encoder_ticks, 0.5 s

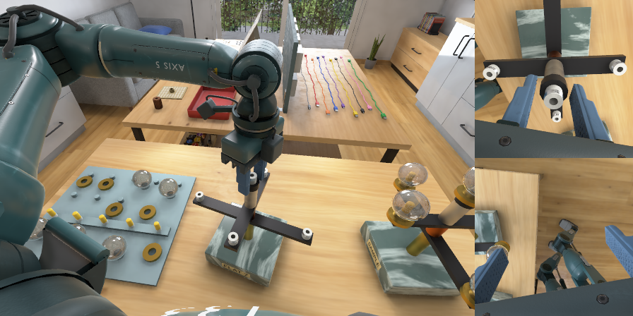R joints 151 85 -123 108 -76 116 -103, 330 -441 371, -1 -1 -100, -78 -62 1, 110. L joints 104 46 -98 120 -79 87 153, 377 154 248, -1 -1 -100, 98 -18 -1, 38. Torso joints 438. Base. Head 28 42. Camera 103 39 572, 66 35 -67, 47 -88 0
3769,3014,652,3281,1186,3368,874,110,3236,2567,934,3413,1145,3038,3790,38,438,0,0,2048,2366,2527

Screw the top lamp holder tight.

3769,3015,651,3282,1186,3368,874,110,3208,2570,966,3414,1134,3057,3173,25,438,0,0,2048,2365,2527
